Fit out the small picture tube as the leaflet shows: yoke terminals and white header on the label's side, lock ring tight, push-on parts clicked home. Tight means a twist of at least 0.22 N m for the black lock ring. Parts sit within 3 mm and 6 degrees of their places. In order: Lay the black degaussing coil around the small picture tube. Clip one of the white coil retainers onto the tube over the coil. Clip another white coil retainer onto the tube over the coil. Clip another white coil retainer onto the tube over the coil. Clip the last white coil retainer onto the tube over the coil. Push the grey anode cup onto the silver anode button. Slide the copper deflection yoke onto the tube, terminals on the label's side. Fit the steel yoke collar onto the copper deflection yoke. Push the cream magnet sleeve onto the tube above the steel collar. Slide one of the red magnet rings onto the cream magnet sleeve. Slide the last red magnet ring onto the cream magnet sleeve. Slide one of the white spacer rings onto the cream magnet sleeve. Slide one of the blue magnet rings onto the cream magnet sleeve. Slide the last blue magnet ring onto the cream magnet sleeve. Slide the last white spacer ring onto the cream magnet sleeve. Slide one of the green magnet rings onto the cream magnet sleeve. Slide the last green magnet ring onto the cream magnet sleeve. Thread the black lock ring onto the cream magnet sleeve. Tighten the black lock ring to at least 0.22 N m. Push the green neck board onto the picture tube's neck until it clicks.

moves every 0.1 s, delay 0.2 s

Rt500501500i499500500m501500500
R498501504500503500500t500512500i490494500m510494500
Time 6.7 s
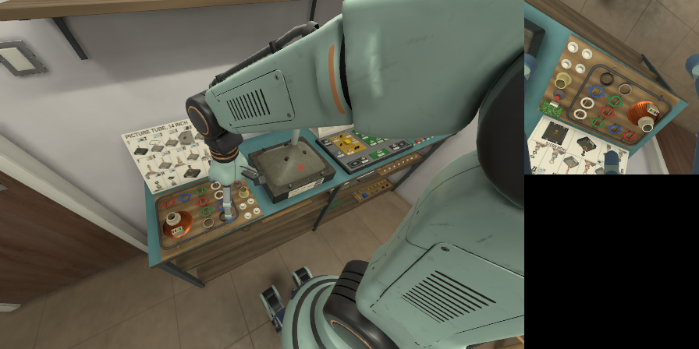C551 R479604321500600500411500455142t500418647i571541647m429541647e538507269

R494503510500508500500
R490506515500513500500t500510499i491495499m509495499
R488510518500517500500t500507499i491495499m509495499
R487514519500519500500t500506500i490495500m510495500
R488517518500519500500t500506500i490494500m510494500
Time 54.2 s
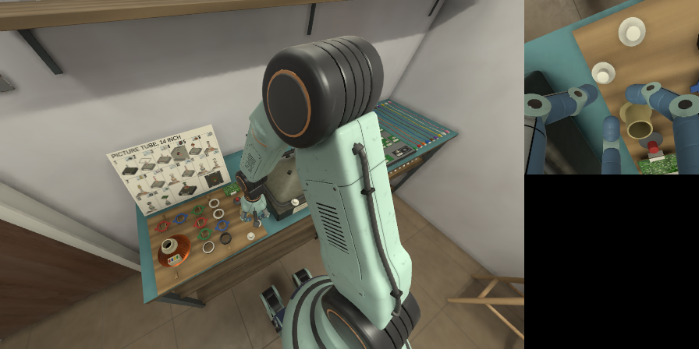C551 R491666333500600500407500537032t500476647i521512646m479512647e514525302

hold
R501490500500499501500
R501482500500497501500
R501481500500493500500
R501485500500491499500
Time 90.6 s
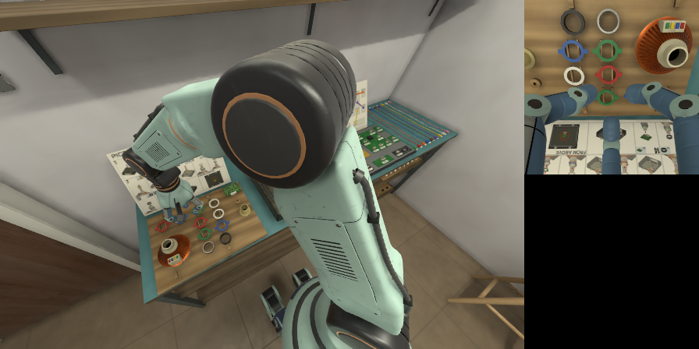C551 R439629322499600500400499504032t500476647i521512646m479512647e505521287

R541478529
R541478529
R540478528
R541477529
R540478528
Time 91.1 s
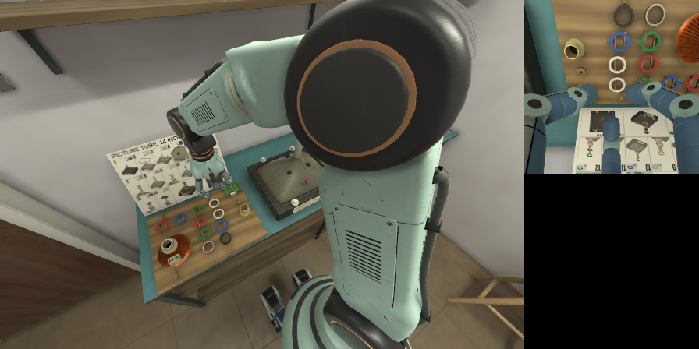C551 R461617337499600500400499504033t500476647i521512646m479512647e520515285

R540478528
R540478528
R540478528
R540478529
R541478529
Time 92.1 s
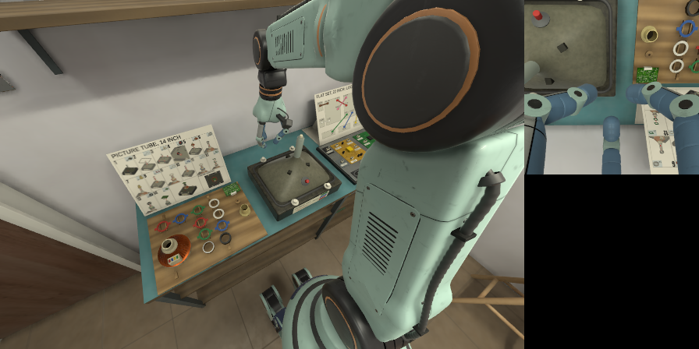C551 R506592367499600500400499504033t500476647i521512646m479512647e533512286

R540479528
R540480528
R536487525
R529497520
R519506514
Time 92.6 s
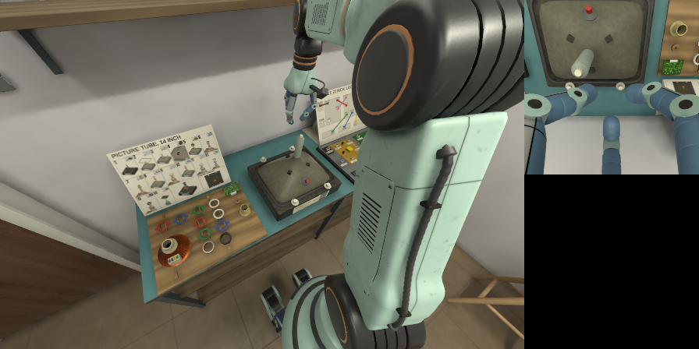C551 R528580382499600500400499504033t500476647i521512646m479512647e536516296

R509513506
R503513501
R500506500
hold
hold
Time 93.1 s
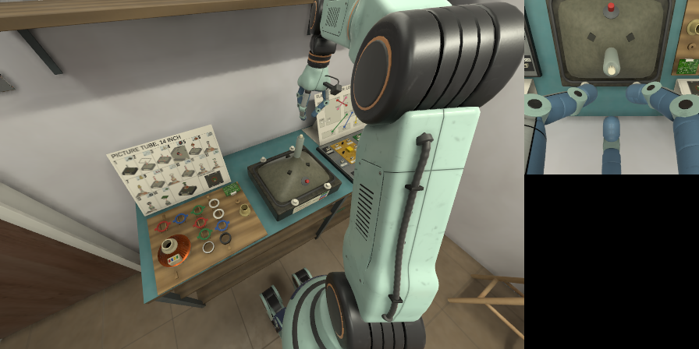C551 R538583388500600500400500504033t500476647i521512646m479512647e538519302

hold
R499492499t500489500i509505500m491506500
R497485498
R487490491
R475503483
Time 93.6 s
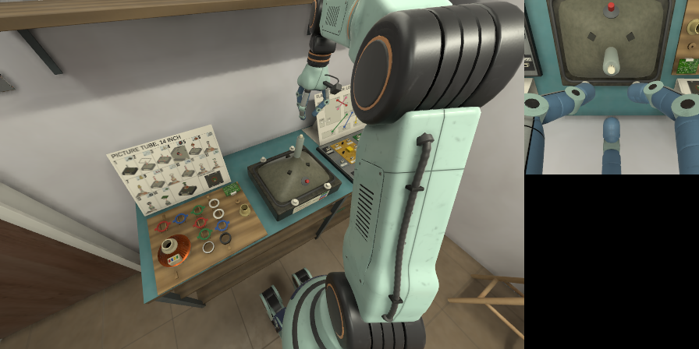C551 R537582388500600500400500504036t500473647i523513647m478513647e538519302

R465513476
R460519472m499500500
R457521470
R457522471
R457522471
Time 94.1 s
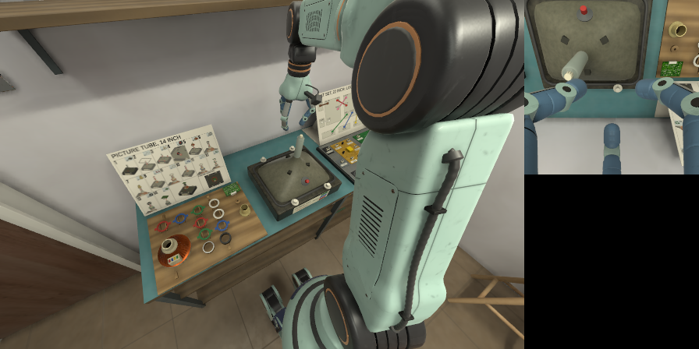C551 R521585377500600500400500504054t500465647i530517647m470518647e535515293

R457523470
R458522471
R457523471
R458522471
R457522470
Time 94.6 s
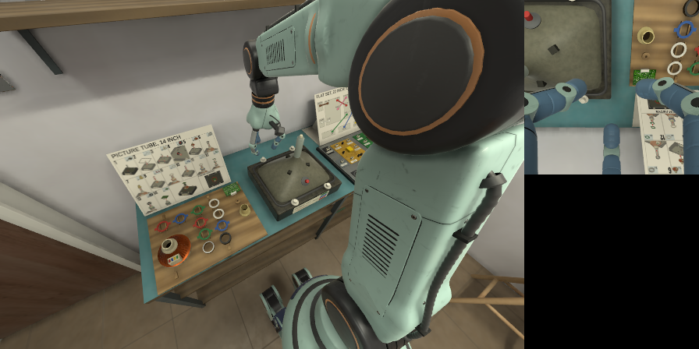C551 R497598361501600500400501504054t500465647i530517647m470517647e531512285

R458522471
R459522472
R457523471
R457523470
R458522471
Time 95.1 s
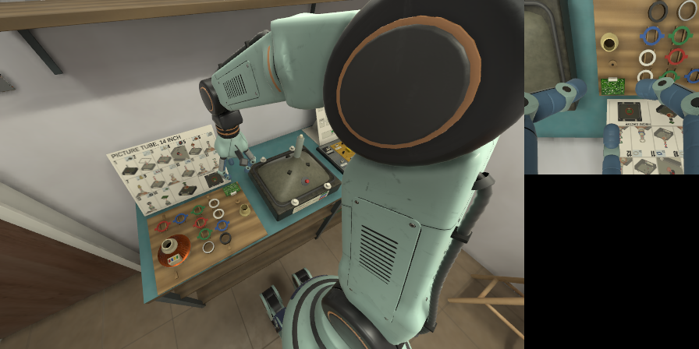C551 R474610346500600500400500504054t500465647i530517647m470517647e526513284

R458522472
R457523471
R458523471
R458523471
R458522472
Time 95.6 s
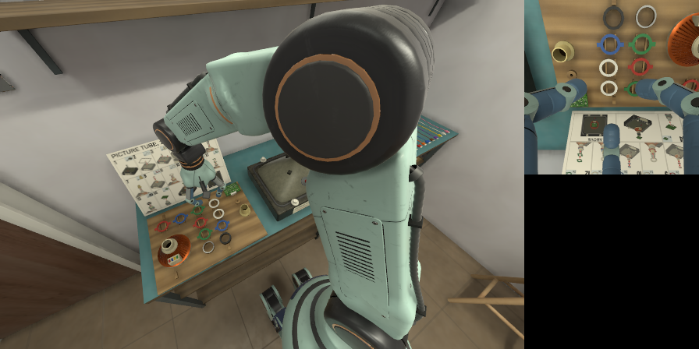C551 R451622330501600500400501504054t500465647i530517647m470517647e514517286

R457523471
R457523471500499501500
R458523472
R459524472
R463528475
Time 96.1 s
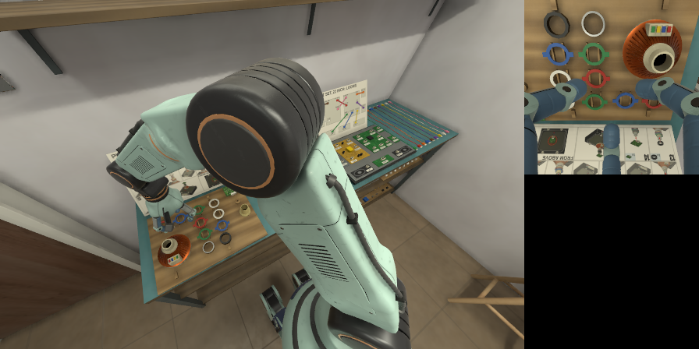C551 R428635314500600501400500503054t500465647i530517647m470517647e498525287

R471530480
R483527488
R493519496
R499510500
hold
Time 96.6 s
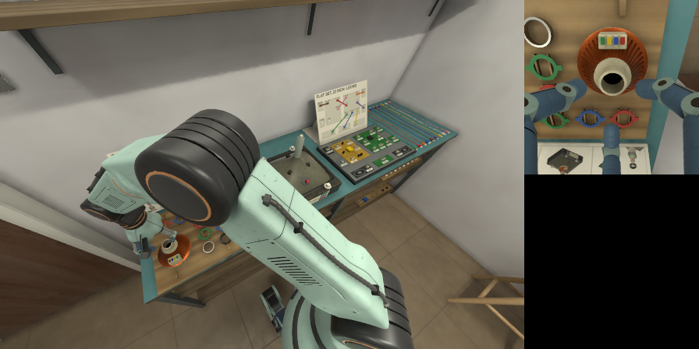C551 R413649304500600501400500503054t500465647i530517647m470517647e482537285

hold
hold
R500508501
R500517501499500499500
R500522500
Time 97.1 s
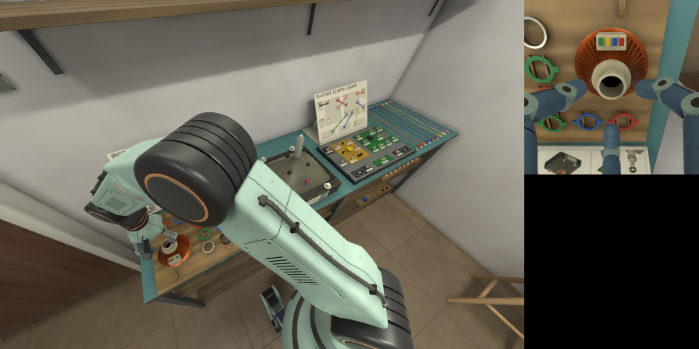C551 R412651304499600500400499503054t500465647i530517647m470517647e481538285

R500522500
R501517500
R501511500
R500505500
hold
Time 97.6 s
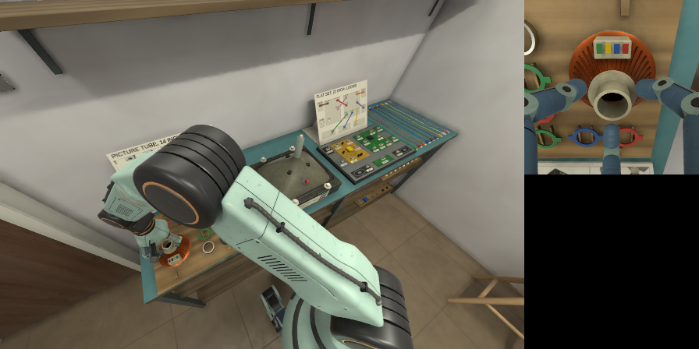C551 R413661304501600499400501503054t500465647i530517647m470517647e477544287

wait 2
Rt500513500i490494500m510494500
hold
Rt500503499i498499499m502499499
Rt500510496i487493495m513493495
Rt500516493i480489490m520489490
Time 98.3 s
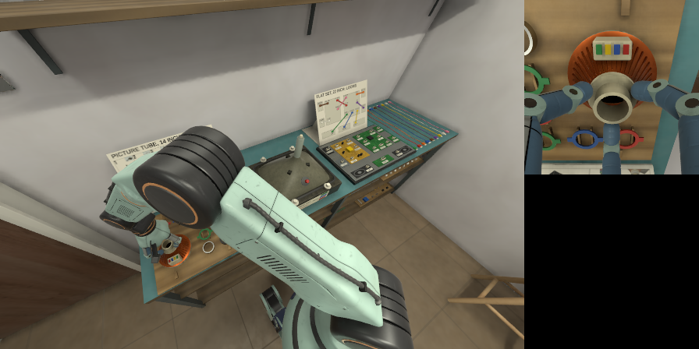C551 R413662304500600500400500503038t500474647i524514647m476514647e477544287

Rt500522491i473485486m527485486
R500500500t500524488i469483481m531483481
Rm530483481
Rt500522489i471484482m529484482
Rt500521490i472485483m528485483
Rm528485484
hold
R500492500t500520490i472486484m528486484
R501479501
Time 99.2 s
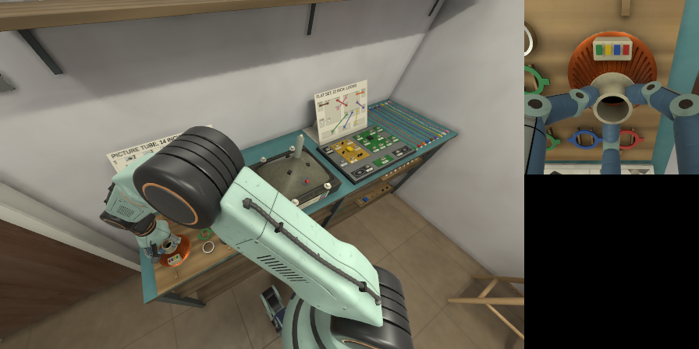C551 R413662304500600500400501503030t500478645i521511645m479511645e477544287

R506465505i472485483m528485483
R515454511
R524454517i473486484m527486484
R531459521500500500500
R535465524t500519491m527486485
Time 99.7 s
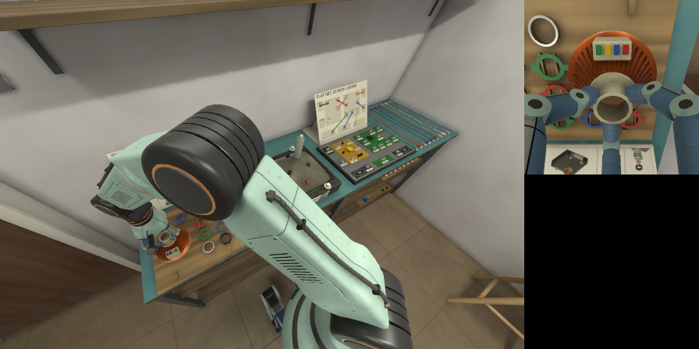C551 R417647307500600500400500503030t500478645i521511646m479512646e483537286

R538469526
R540473527
R540475528i473487485
R541476529
R541476529t500518491i474488485m526487485
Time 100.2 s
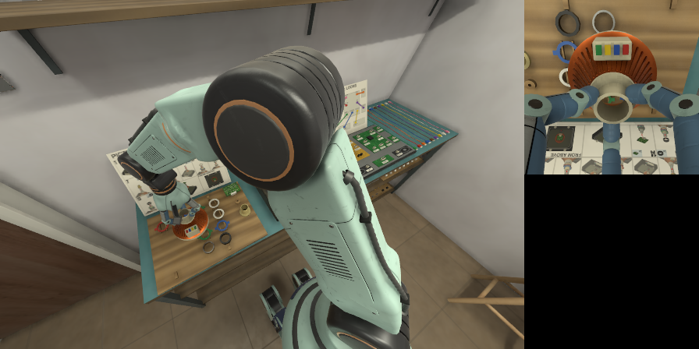C551 R437630321499600500400499503030t500478645i521511646m479512646e502523287

R541476528t500518492
R540477527t500517492i474488486m526487486
R541476528
R541476528m525488486
R540477529
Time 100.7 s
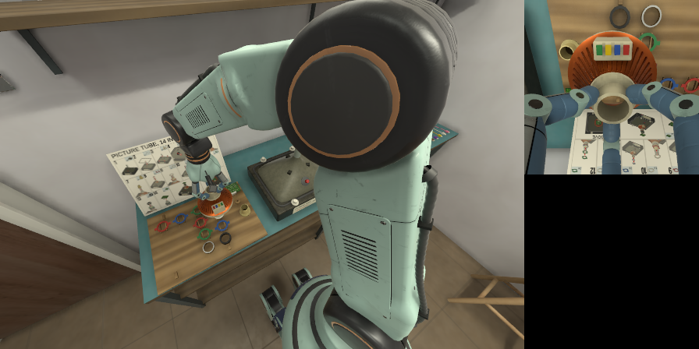C551 R459618336500600499400500503030t500478645i521512646m479512646e517516286

R541476529
R541476529
R541476528
R541477529
R540477528
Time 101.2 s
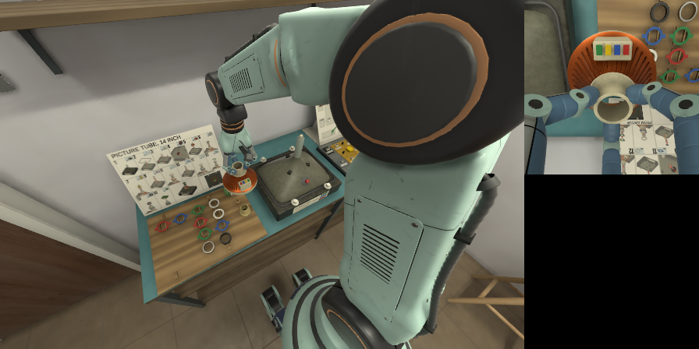C551 R482605351500600499400500503030t500478645i521512646m479512646e527513284

R540477528501501500500t500516493i475488487
R541476529
R541476529
R540477528m524489487
R540477528t500515493i476489487
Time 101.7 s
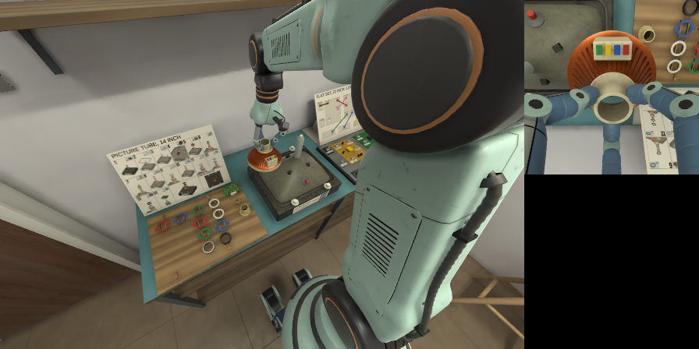C551 R504593366499600500400499504031t500478646i521512646m479512646e532512285

R541477528m523490488
R541478528t500514494i477490488
R540480527
R536485525
R529495520
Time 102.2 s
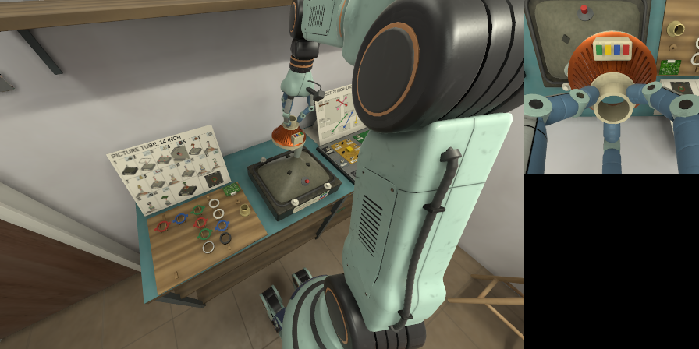C551 R526581381499600500400499504031t500478646i521512646m479512646e535515294

R519505513
R509512506
R503511501i477491488m522490489
R500505499
hold
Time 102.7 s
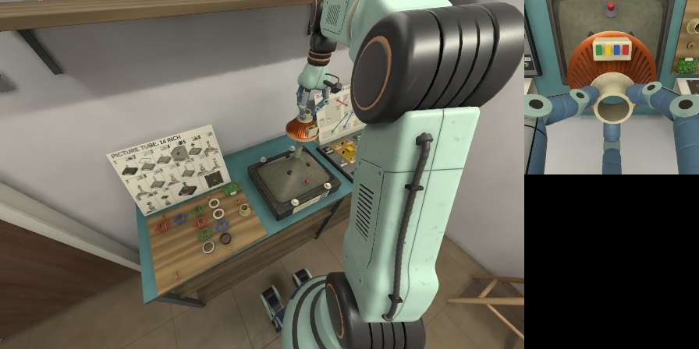C551 R537582388499600500400499504031t500478646i521512646m479512646e538519302

hold
R500499500t500513494m522491489
R500506500i478491489
R501518500499500499500
R501529500
R501535501
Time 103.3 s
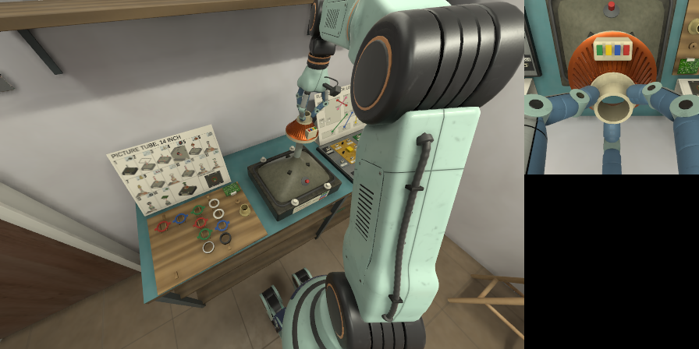C551 R537584388500600500400500504031t500478646i521512646m479513646e538519302

R500534500
R500526499
R500521499
R500521500
R500527500
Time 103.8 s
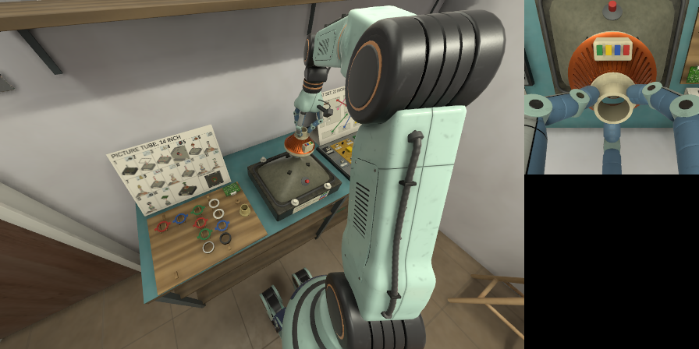C551 R538601388500600499400501504031t500478646i521512646m479513646e538520304

R500537500
R500539500
R500532500i477491488
R500523499
R500515500
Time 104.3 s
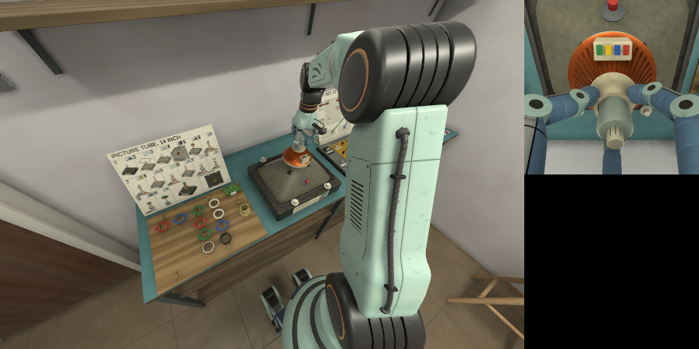C551 R538618388500600499400500504031t500478646i521513646m479513646e538523309

R500508500
hold
Rm523491488
hold
hold
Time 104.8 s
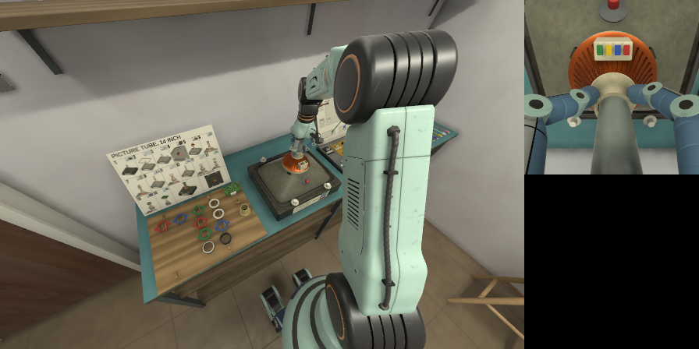C551 R538626389500600499400500504031t500478646i521513646m479513646e538525312

R500501500t500506497i488495495m512495495
Rt500499500i499500500m501500500
Rt500498500i502501500m498501500
Rt500496500i503502500m497502500
Rt500489500i509505500m491505500
Rt500487501i511506500m489506500
Ri507504500m493504500
hold
Rt500499500
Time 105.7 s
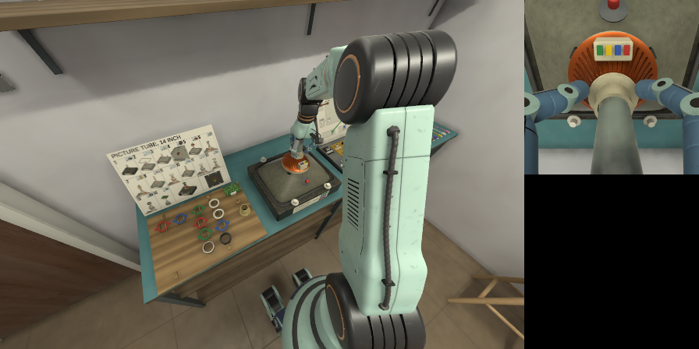C551 R538627389500600499400500504054t500466646i531518647m469518646e537525312

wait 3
R500499500
hold
R500492500
R500479500
R500466500
R500456500
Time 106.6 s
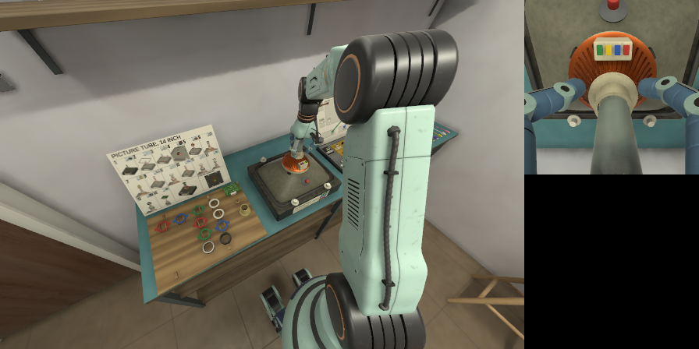C551 R538625389500600499400500504058t500463647i532519646m468519646e538525311

R498459498499501500500
R494467495499503500500
R486483488500505500500
R475498478500508500500
R468511471500510500500
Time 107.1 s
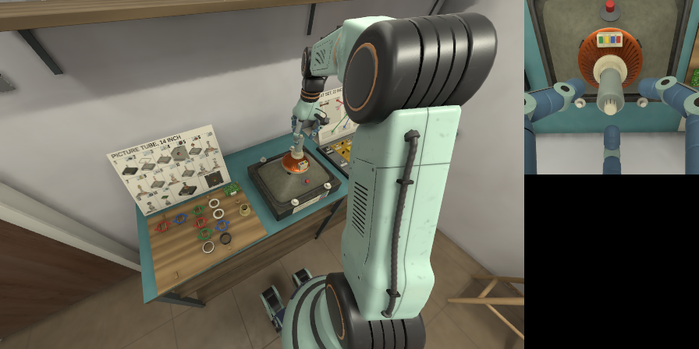C551 R536605387500600499400501506058t500463647i532519646m468519646e538520305

R465519468500511500500
R464522467500511501500
R464523468499511501500
R465523468499511500500
R465523468500511500500
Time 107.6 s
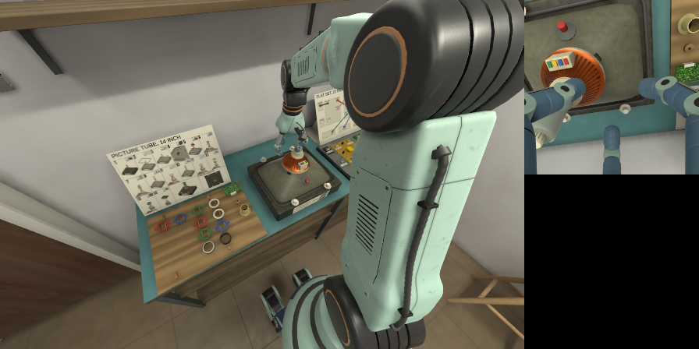C551 R520611373500600500403501524058t500463647i532519646m468519646e533515294

R465523468500511501500
R465523468500511501500
R465523468500511501500
R464523468500511501500
R465523468499512501500
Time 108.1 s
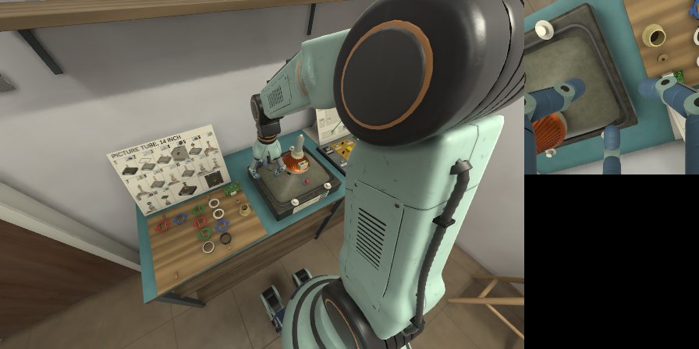C551 R501624356501600500410501544058t500463647i532519646m468519646e529514289

R465523468499511500500
R464523468500511500500
R464523468500511501500
R464523468500512501500
R465524468500512501500
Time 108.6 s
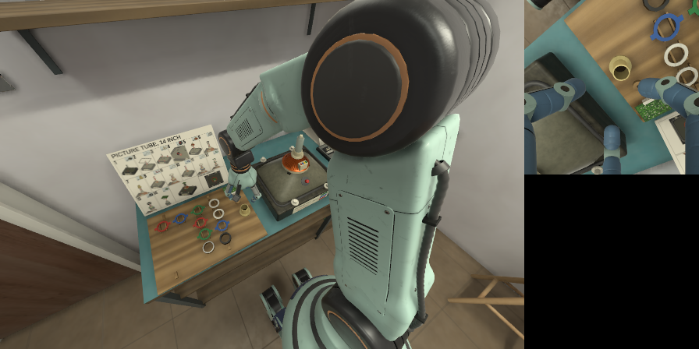C551 R481637338501600500421501561058t500463647i532519646m468519646e522516289

R465524468500511501500
R465523468499511501500
R465523468499511501500
R465524469500511501500
R468527471500511501500
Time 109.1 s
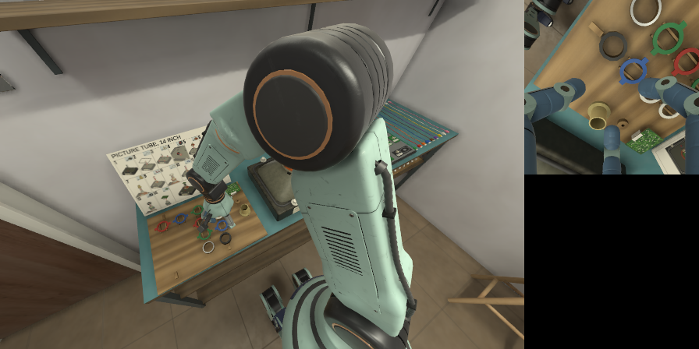C551 R462649321501600500436500577058t500463647i532519646m468519646e509521290

R473530476500510501500
R481528484500508501500
R491522493500505501500
R498514498
R500506500
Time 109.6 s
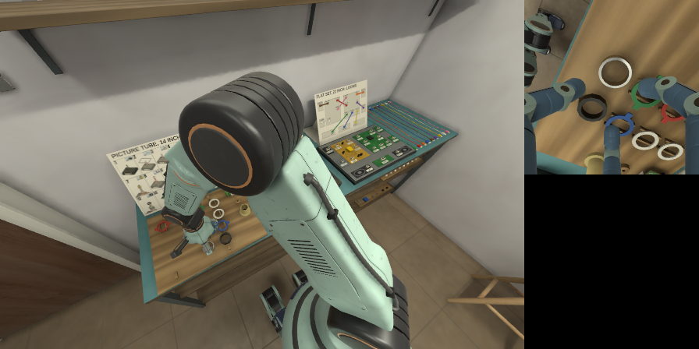C551 R446664307500600501452500587058t500463647i532519646m468519646e493530290

R500501500499500500500
hold
R500500500500500500500
hold
hold
